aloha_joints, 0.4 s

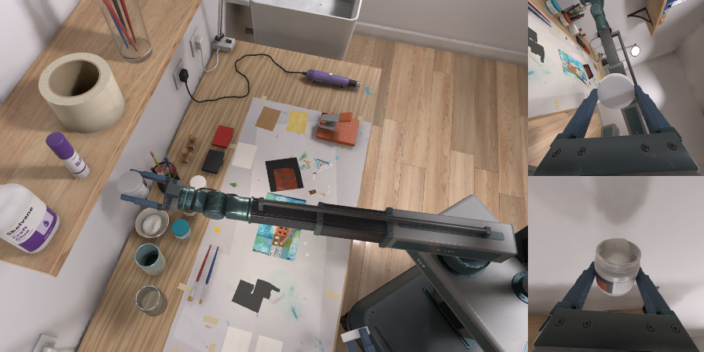R joints 38 163 163 0 15 0, 805 -759 308, 76 -59 25, 61 79 0, 66. L joints -9 59 43 90 -96 165, 486 -140 249, -26 -97 0, -25 7 97, 66. Torso joints 519. Camera 741 -158 1252, -25 -41 -88, -87 50 1
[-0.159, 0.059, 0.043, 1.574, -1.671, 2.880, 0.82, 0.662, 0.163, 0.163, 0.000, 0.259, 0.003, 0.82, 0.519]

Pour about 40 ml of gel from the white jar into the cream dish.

[-0.159, 0.059, 0.043, 1.574, -1.671, 2.880, 0.69, 0.664, 0.166, 0.166, -0.002, 0.011, 0.001, 0.70, 0.520]
